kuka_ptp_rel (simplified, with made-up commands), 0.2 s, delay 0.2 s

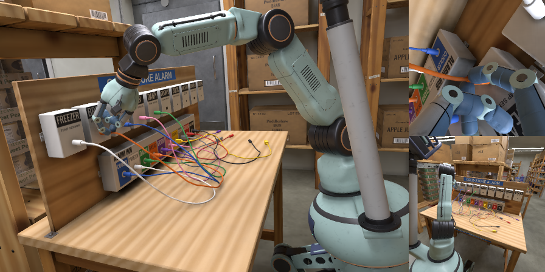R joints -43 17 72 -36 58 52, 552 335 221, 57 0 -82, 82 2 57, 18, tips 0 27 99, 9 -7 137, -10 -8 138. Torso joints 81. Base. Camera 43 893 371, 37 -89 -26, -93 -36 -8

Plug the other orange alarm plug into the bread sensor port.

PTP_REL {A1 -0.44, A2 -0.61, A3 1.10, A4 -0.44, A5 -0.13, A6 0.79}
GRIP(11.1)
SET_index({index_x -2.5, index_y -2.1, index_z -1.0})
SET_middle({middle_x 1.1, middle_y -0.6, middle_z -0.6})
SET_base({forward 0.3, left 0.0, turn_left -0.03})
